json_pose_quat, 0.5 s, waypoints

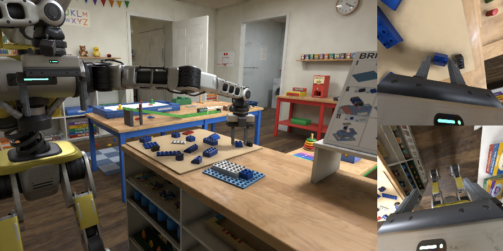R 278 19 1048, 0 0 -100, 0 -100 0, 110. L 264 718 830, 0 0 -100, 62 79 0, 42. Base. Camera 924 -102 1144, -76 61 -23, 63 78 1
{"right": {"position": [0.278, 0.019, 1.048], "rotation": [0.000, -1.000, 0.000, 0.000], "gripper": 0.110}, "left": {"position": [0.264, 0.718, 0.830], "rotation": [0.001, 0.326, 0.946, 0.000], "gripper": 0.042}, "base": [0.000, 0.000, 0.000]}

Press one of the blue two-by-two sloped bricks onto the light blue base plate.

{"right": {"position": [0.278, 0.019, 1.049]}, "left": {"position": [0.263, 0.718, 0.827], "rotation": [0.001, 0.326, 0.945, 0.001], "gripper": 0.002}}
